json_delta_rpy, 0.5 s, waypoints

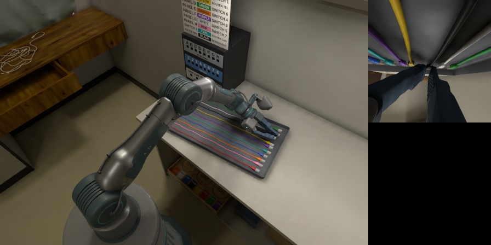R 743 -210 789, 20 -82 -54, 97 11 20, 9. Base. Camera 61 -424 1681, 40 50 -77, 70 -71 -9

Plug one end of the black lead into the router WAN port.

{"arm": {"position": {"x": -1.2, "y": -0.2, "z": 15.3}, "rotation": {"roll": -0.4, "pitch": 0.2, "yaw": -0.1}, "grip": 0.08}, "base": {"forward": 0.2, "left": 0.0, "turn_left": 0.0}}
